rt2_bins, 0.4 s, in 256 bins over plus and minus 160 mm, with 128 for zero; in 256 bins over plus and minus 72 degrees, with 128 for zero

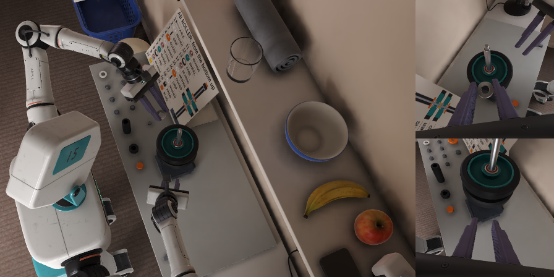R 387 -3 216, 31 53 -79, 87 -50 1, 29. L 424 209 332, 33 -50 -80, -83 -55 0, 33. Base. Camera 186 -373 1586, 26 32 -91, 92 -38 13

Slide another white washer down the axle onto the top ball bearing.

0 128 128 128 128 128 128 197 149 74 158 128 128 130 254 128 128 128
